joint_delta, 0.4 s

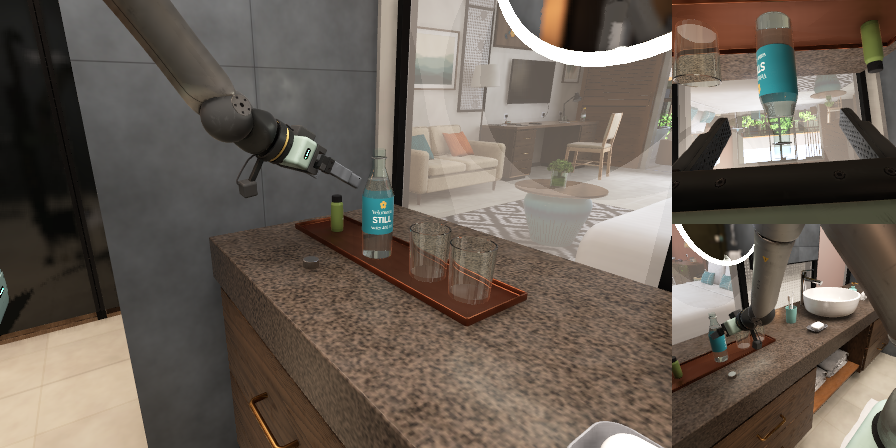R joints -34 32 -34 122 161 32 -150, 653 64 186, 86 9 -50, -11 99 0, 110. Torso joints 521. Camera 286 -545 318, 50 81 -30, 85 -53 -1

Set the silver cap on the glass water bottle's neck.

R487540480468487506540500
